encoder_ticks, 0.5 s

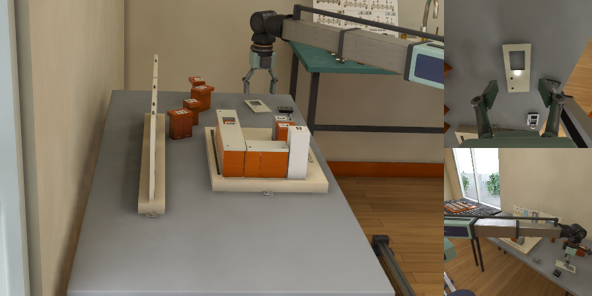R joints 51 90 207 205 0 -90 27, 597 -679 32, 0 0 -100, -98 -21 0, 76. Torso joints 662. Camera 896 1551 717, -8 -93 -37, -100 6 5
2631,3067,207,205,2050,1029,2355,76,662

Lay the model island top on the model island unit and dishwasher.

2630,3034,207,206,2050,1062,2355,76,662
